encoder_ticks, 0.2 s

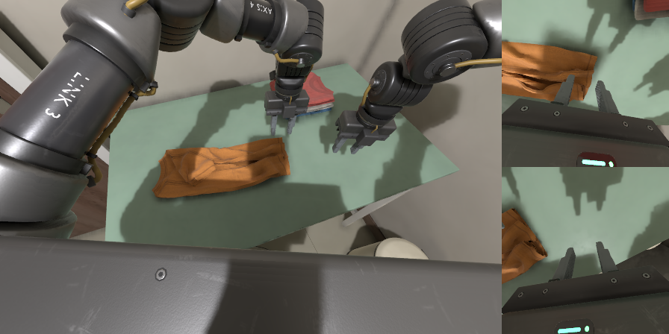R joints 117 36 -117 127 -68 8 -1, 446 -242 105, 6 2 -100, -1 -100 -2, 40. L joints 111 -18 -126 67 -56 42 8, 524 -70 84, -13 -1 -99, 15 -99 -1, 41. Torso joints 629. Base. Camera 118 3 529, 51 3 -86, 5 -100 0
3375,2460,716,3490,1280,2135,2031,40,3311,1848,614,2816,1407,2521,2136,41,629,0,0,2048

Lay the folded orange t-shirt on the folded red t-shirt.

3365,2430,732,3517,1290,2105,2073,40,3291,1832,600,2781,1403,2526,2121,41,628,0,0,2048
